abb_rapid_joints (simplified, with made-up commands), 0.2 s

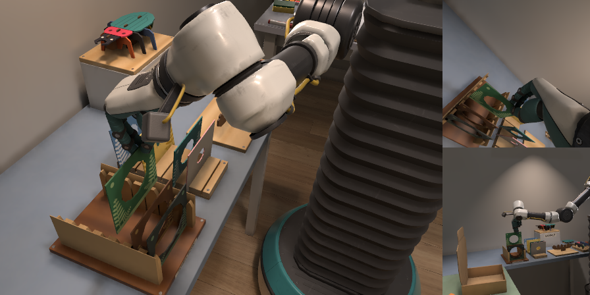R joints 44 2 56 -43 -101 71, 553 -364 190, -17 -10 -98, 11 -99 8, 0, tips 15 42 124, 24 54 125, 6 54 125, -10 43 56, -22 42 51. Torso joints 444. Base. Camera 866 -88 540, -68 -32 -65, -46 89 4
MoveAbsJ [44.3,1.6,56.4,-42.5,-101.0,70.9], v10, fine, tool0;
g_MoveTo 0.0;
Set_thumb [14.8,41.8,124.1];
Set_index [24.3,53.7,125.2];
Set_middle [6.2,53.7,125.3];
Set_ring [-10.0,43.4,55.7];
Set_little [-21.8,41.7,50.8];
Set_torso [444.1];
Set_base [0.0,0.0,0.0];

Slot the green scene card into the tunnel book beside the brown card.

MoveAbsJ [44.4,1.6,54.5,-41.9,-100.1,73.2], v60, fine, tool0;
g_MoveTo 0.6;
Set_thumb [15.9,57.8,118.0];
Set_index [21.6,45.6,122.4];
Set_middle [5.5,45.4,121.3];
Set_ring [-10.1,43.6,55.4];
Set_little [-21.4,41.7,50.8];
Set_base [0.0,0.1,0.0];
